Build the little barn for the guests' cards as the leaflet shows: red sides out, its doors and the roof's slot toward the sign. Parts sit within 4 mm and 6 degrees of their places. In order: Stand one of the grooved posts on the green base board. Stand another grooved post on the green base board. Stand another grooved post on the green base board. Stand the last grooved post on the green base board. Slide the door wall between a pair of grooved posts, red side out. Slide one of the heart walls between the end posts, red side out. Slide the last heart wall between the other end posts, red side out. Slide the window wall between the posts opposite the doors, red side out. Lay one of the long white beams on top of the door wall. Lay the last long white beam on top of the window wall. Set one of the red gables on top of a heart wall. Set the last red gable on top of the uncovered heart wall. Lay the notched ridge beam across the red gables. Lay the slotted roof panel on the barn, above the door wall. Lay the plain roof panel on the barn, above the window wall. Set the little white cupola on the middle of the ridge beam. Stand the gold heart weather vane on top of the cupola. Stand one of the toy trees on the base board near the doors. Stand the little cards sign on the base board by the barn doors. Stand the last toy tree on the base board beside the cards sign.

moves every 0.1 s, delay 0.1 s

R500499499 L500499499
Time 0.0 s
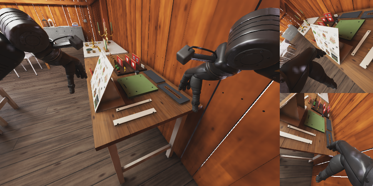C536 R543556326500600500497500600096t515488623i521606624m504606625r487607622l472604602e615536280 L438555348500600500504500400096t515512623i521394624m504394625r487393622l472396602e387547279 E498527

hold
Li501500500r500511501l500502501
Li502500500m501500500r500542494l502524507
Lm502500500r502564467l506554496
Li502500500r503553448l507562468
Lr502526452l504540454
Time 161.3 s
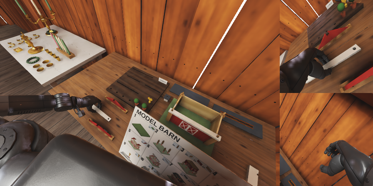C552 R626533293510586549518450584040t515520624i521574625m504574625r488575622l473577609e630546185 L430652338500600500439500421018t516468625i522435625m504435623r490460566l478461560e372552279 E522551

Lt500484496
Lt499484496
Lt498483495
hold
hold
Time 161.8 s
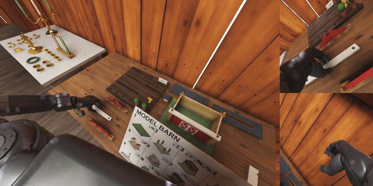C552 R626533293511586549518450584040t515520624i521574625m504574625r488575622l473577609e630546185 L430652338500600500439500421017t515467625i522435625m503435623r490460566l478461560e372552280 E522551

L500496501
L501491501
L504483500
L508476500
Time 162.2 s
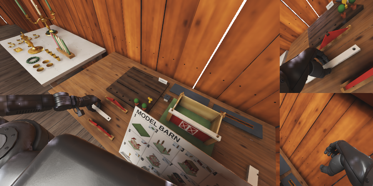C552 R626533293510586549518450584040t515520624i521574625m504574625r488575622l473577609e630546185 L431648338500600500439500420017t515467625i522435625m503435623r490460566l478461560e372551278 E522551

L520471500
L531469500
L543469499
L549470499499500501500
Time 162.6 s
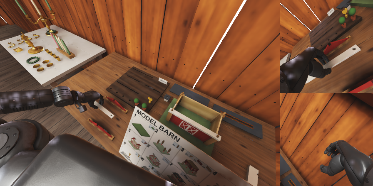C552 R626533293511586549518450584040t515520624i521574625m504574625r488575622l473577609e630546185 L442637338500600500439500421017t515467625i522435625m503435623r490460566l478461560e372551278 E522551

L552472499
L554474499
L555475498499501500500
L555476498
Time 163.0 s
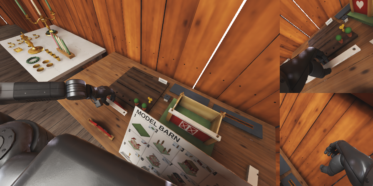C552 R626533293510586549518450584040t515520624i521574625m504574625r488575622l473577609e630546185 L462626337499600499439499421017t515467625i522435625m503435623r490460566l478461560e377552293 E522551

L556477498499500500500
L556478498499500500500
L557479498
L556482498499500501500e554492553
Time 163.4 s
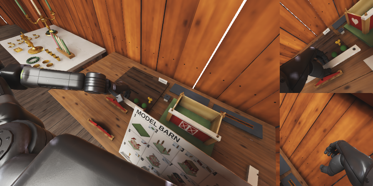C552 R626533293511586549518450584040t515520624i521574625m504574625r488575622l473577609e630546185 L485617336499600498439498421017t515467625i522435625m503435623r490460566l478461560e392552315 E522551

L557484498
L557485499
L558487498
L558490498499501500500e564494528
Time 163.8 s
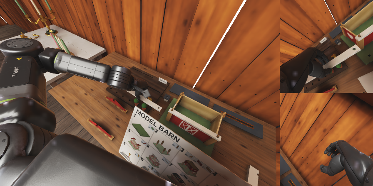C553 R626533293510586549518450584040t515520624i521574625m504574625r488575622l473577609e630546185 L505612335498600497439496421017t515467625i522435625m503435623r490460566l478461560e410550329 E522551

L558494497e565496522
L558496498e565496516
L558498497500500500500
L558498498499500500500
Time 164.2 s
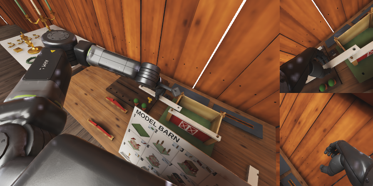C553 R626533293510587549519450585040t515520624i521574625m504574625r488575622l473577609e630546185 L531610334497600496439495421017t515467625i522435625m503435623r490460566l478461560e442548340 E522551

L559499497
L558499498
L558500497500500500500e558501493
L558499498e559500488
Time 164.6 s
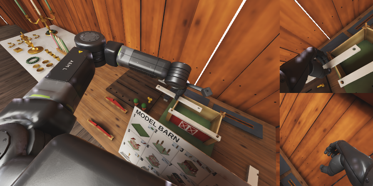C553 R626533293510587549518450585040t515520624i521574625m504574625r488575622l473577609e630546185 L555610332497600494439493421017t515467625i522435625m503435623r490460566l478461560e465549339 E522551

L558499497500500500500e558501484
L557499497e554504481
L550503498499500500500e547510480
L541504499e538518481
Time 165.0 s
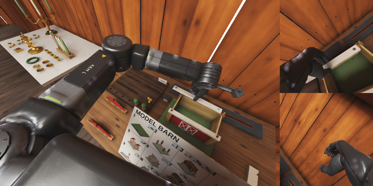C553 R625533293510587549519450585040t515520624i521574625m504574625r488575622l473577609e629546185 L575610331496600494439492421017t515467625i522435625m503435623r490460566l478461560e482550334 E522551

L525506500e525518486
L512506500
L503503501
hold
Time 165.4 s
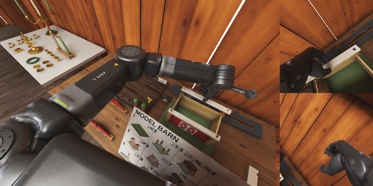C552 R625533293510586549518450584040t515520624i521574625m504574625r488575622l473577609e629546185 L585613331495600493439492421017t515467625i522435625m503435623r490460566l478461560e492556328 E522551

hold
hold
hold
L498499500
L497499499
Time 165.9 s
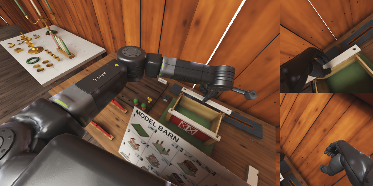C552 R625533293510587549518450585040t515520624i521574625m504574625r488575622l473577609e629546185 L585613331496600493439492421017t515467625i522435625m503435623r490460566l478461560e493556328 E522551

hold
L498498499
hold
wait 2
E493500
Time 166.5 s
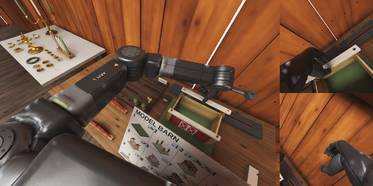C552 R625533293510587549518450585040t515520624i521574625m504574625r488575622l473577609e629546185 L585613331496600493439492421017t515467625i522435625m503435623r490460566l478461560e492556328 E522551

E472501
E443503
E422504
E422504
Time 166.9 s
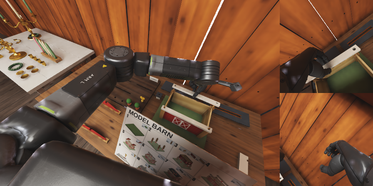C553 R612533316501586550502450586040t515520624i521574625m504574625r488575622l473577609e636546210 L565613345497600493455492411017t515467625i522435625m503435623r490460566l478461560e475556325 E511552

E444502
hold
hold
hold
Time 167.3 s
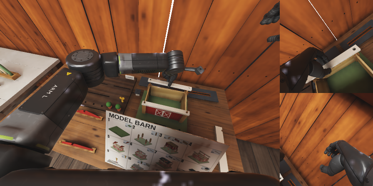C554 R594533335492586549486450585040t515520624i521574625m504574625r488575622l473577609e638546236 L543612355499600492472492404017t515467625i522435625m503435623r490460566l478461560e458556319 E501552

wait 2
L499499499
hold
L499500499
L499502499500500499500
L498503499
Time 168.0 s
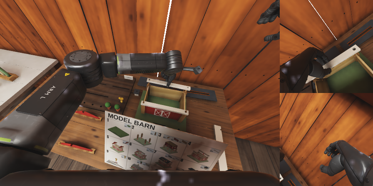C554 R594533336491586549485450585040t515520624i521574625m504574625r488575622l473577609e638546237 L542613355499600492473492404017t515467625i522435625m503435623r490460566l478461560e457556318 E500552

L498503499500499499500
L498503499500499499500
L499503499e501508499
L499503500e501511499
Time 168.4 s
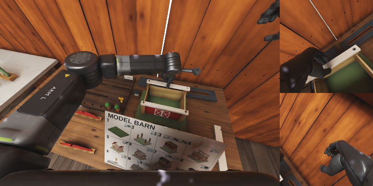C554 R594533336491586549485450585040t515520624i521574625m504574625r488575622l473577609e638546237 L542615355500600492474492404017t515467625i522435625m503435623r490460566l478461560e457557318 E500552

L499503500e502510499
L499504499e503508499
L499503499
L499504499
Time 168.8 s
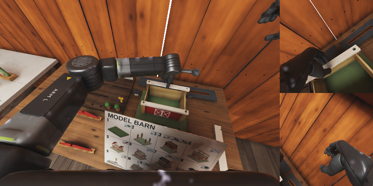C554 R594532336491586549485450585040t515520624i521574625m504574625r488575622l473577609e638546237 L542616355500600492474492404017t515467625i522435625m503435623r490460566l478461560e457560318 E500552

L499505499
L499505499
L499505499
L499504500
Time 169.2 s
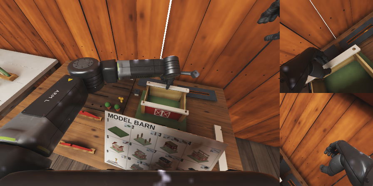C554 R594533336491587549485450585040t515520624i521574625m504574625r488575622l473577609e638546237 L542619355500600492474492404017t515467625i522435625m503435623r490460566l478461560e457562318 E500552

L499504500
L499504499
L499504499
L499503499
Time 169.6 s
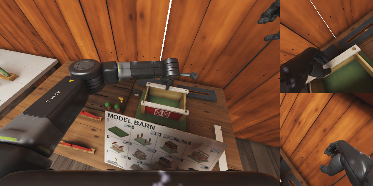C554 R594533336491587549485450585040t515520624i521574625m504574625r488575622l473577609e638546237 L542621355500600492474492404017t515467625i522435625m503435623r490460566l478461560e457563318 E500552

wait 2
Lt500490497i500505499m500505498
Lt500498500i500501500m500501500
Lt500501500i500499500m500499500
Lt500501500i500498500m500498500
Lt500501500i500498500m500498500
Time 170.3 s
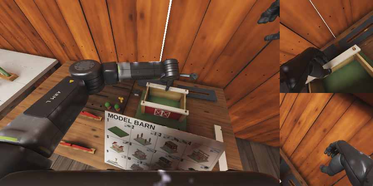C554 R594533336491586549485450585040t515520624i521574625m504574625r488575622l473577609e638546237 L542621355500600492474492404020t515469626i522434625m503434623r490460566l478461560e457564317 E500552

Lt500502500i500497500m500497500
Lt500509499i500492500m500492501
Lt500510499i501493500m502491501
Lt500507499m503494501
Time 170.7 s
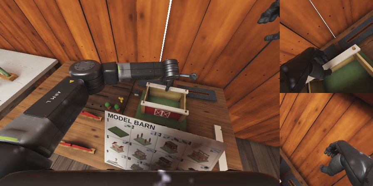C554 R594533336491587549485450585040t515520624i521574625m504574625r488575622l473577609e638546237 L542621355500600492474492404030t515474625i522428625m503429624r490460566l478461560e457564317 E500552

Li501500500m503499501
Li501502501m502502501
Lm501503501
L499497500i501502500m500503500
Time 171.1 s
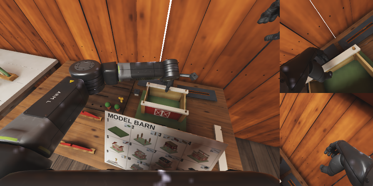C554 R594533336491586549485450585040t515520624i521574625m504574625r488575622l473577609e638546237 L542621355500600492474492404037t515478625i523427626m506426625r490460566l478461560e457564317 E500552

L499493500
L498487499
L496480498
L489477497
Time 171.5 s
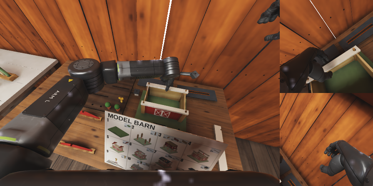C554 R594533336491586549485450585040t515520624i521574625m504574625r488575622l473577609e638546237 L541618355500600492474492404035t515478625i524429625m506428625r490460566l478461560e457563318 E500552

L476479494
L462485490e464490504
L449491487501500500500
L441496485
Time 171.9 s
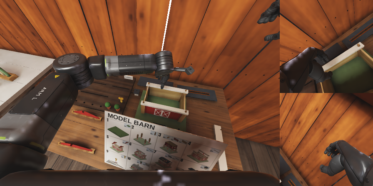C554 R594532336491587549485450585040t515520624i521574625m504574625r488575622l473577609e638546237 L531611352500600493474493404035t515478625i524428625m506428625r490460566l478461560e447559319 E500552

L439499485
L438501484500500500500e441499488
L439504484501500500500e441500483
L439506484e441500478
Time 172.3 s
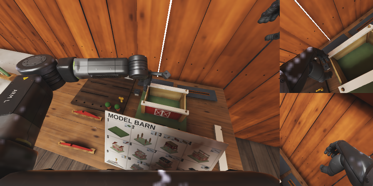C554 R594532336491586549485450585040t515520624i521574625m504574625r488575622l473577609e638546237 L507611346501600494474495404035t515478625i524428625m506428625r490460566l478461560e424558316 E500552

L439508484e444500474
L439507484501500501500
L439507484
L439507484
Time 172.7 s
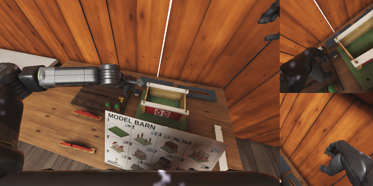C554 R594532336491586549485450585040t515520624i521574625m504574625r488575622l473577609e638546237 L481614340500600496474497404035t515478625i524428625m506428625r490460566l478461560e396559302 E500552

L439508485500501500500
L439508485501501500500e453496447
L440509485e459493445
L441512485501500500500e464494442
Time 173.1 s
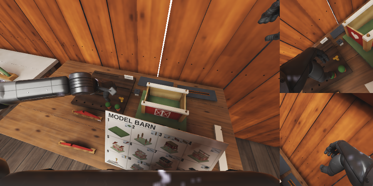C554 R594532336491586549485450585040t515520624i521574625m504574625r488575622l473577609e639546237 L460617335500600497473498404035t515478625i524428625m506428625r490460566l478461560e381559288 E500552

L442515485e469496440
L441518486501500500500e475495440
L443520486e481492444
L446522487501499500500
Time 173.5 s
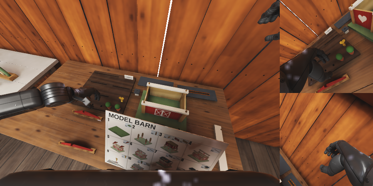C553 R594532336491586550485450585040t515520624i521574625m504574625r488575622l473577609e639546237 L434624328500600499473499404035t515478625i524428625m506428625r490460566l478461560e366555259 E500552

L454523489
L466522492
L481517496
L491512499
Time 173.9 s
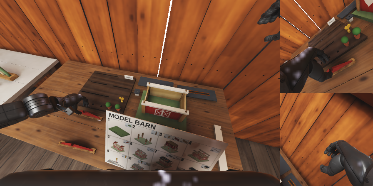C553 R594532336491586550485450585040t515520624i521574625m504574625r488575622l473577609e639546237 L420632325500600500473500404035t515478625i524428625m506428625r490460566l478461560e364554249 E500552

hold
hold
hold
hold
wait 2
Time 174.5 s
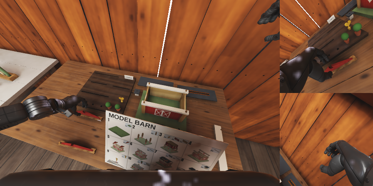C553 R594533336491586550485450585040t515520624i521574625m504574625r488575622l473577609e639546237 L419635325500600499474499404035t515478625i524428625m506428625r490460566l478461560e364554248 E500552

L501500502
hold
L501500502
hold
hold
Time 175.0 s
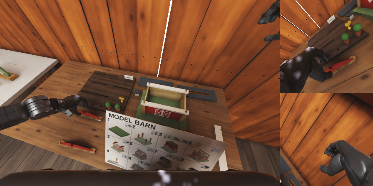C553 R594533336491586550485450585040t515520624i521574625m504574625r488575622l473577609e639546237 L419635325500600499474500404035t515478625i524428625m506428625r490460566l478461560e364554249 E500552

L499502501t500498500i500501500m500501500
L499505501501501500500i499500500
L499511501t501493499i499503500m500503500r500500499l501500499
L500515501t500497500i500502500m500502500r500500499l501500500
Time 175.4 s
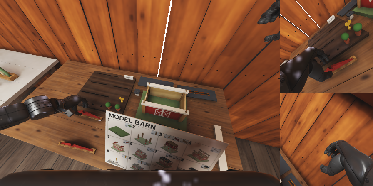C553 R594533336491586550485450585040t515520624i521574625m504574625r488575622l473577609e639546237 L419636325500600500473500404033t515477625i524429625m506429625r490460566l478461560e364555249 E500552

L500519500t500496499i500501500
L500520500t501490498i500504499m500505499r500500498l500500498
L500516500t500499500i500501500m500501500r500500501l500501500
L500511501t501493499i500504500m500504499r500500499l500500499
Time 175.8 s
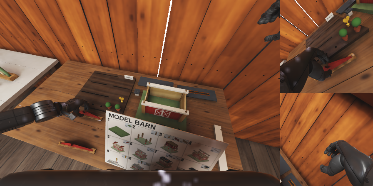C553 R594533336491586550485450585040t515520624i521574625m504574625r488575622l473577609e639546237 L419643325500600500473500404025t515472624i523431625m506432625r490460565l479461559e365557251 E500552

Lt499506501i500500501m500499501r500500501l500500501
L500502501
Lr500500501
hold
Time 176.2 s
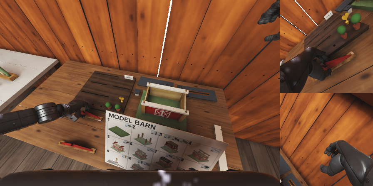C553 R594533336491586549485450585040t515520624i521574625m504574625r488575622l473577609e639546237 L419646325500600500473500404023t515471624i523433626m506433625r490460565l479461559e365558253 E500552

hold
Lt500493501i498504501m498504501
Lt501490500i498508498m498508497
Lt501489499i499508498m498508497
Lt502486497i499508497m500508496
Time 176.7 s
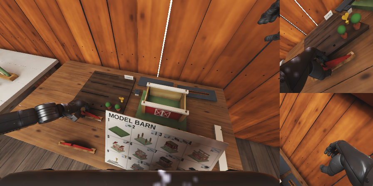C553 R594533336491586550485450585040t515520624i521574625m504574625r488575622l473577609e639546237 L419646325500600500473500404014t515467625i522438625m504438625r490460566l478461559e365558253 E500552

Lt502486497i499508497m500508496
Lt502487497i499508497m501508496
Lt502485495m500508496
Lt502482493
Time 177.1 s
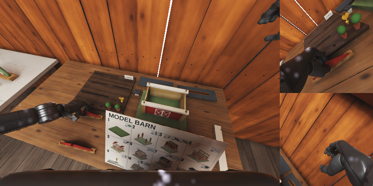C553 R594533336491586549485450585040t515520624i521574625m504574625r488575622l473577609e639546237 L419646325500600500473500404003t516461624i521442624m504443622r490460566l478461559e365558253 E500552

Lm500508496
Li500508497
hold
Lt501483494m501507496
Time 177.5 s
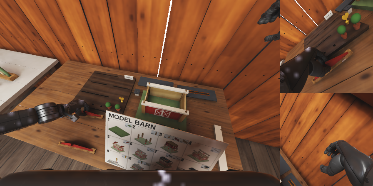C553 R594533336491586550485450585040t515520624i521574625m504574625r488575622l473577609e639546237 L419646325500600500473500404002t517460624i522442624m504444622r490460566l478461559e365558253 E500552

hold
L500497500
L500493500
L500486501
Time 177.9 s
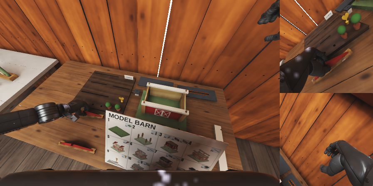C553 R594533336491586549485450585040t515520624i521574625m504574625r488575622l473577609e639546237 L419645325500600500473500404002t517460624i522442624m504444622r490460566l478461559e365557252 E500552

L501478501
L506471502500503500500
L513467504499507500500
L524464506499513500500
